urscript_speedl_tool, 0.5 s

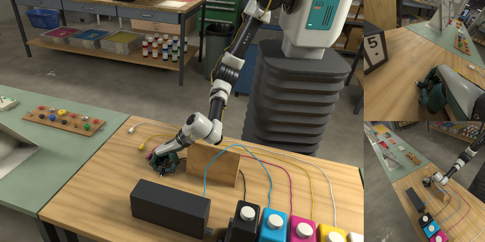R -47 708 699, -6 95 -29, -98 0 22, 1, tips 18 34 106, 19 58 107, 7 43 68, -10 40 60, -21 40 54. Base. Camera 703, 2 56 83, 100 -3 0

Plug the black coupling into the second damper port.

speedl(in_tool([0.027, -0.001, -0.087, 0.01, 0.04, 0.03]), a=5)
rq_move(255)
set_thumb([0.000, 0.000, 0.000])
set_index([0.000, 0.000, 0.000])
set_middle([0.000, 0.000, -0.007])
set_ring([0.000, 0.002, -0.002])
set_little([-0.002, 0.002, -0.006])
set_base([0.000, 0.000, 0.000])
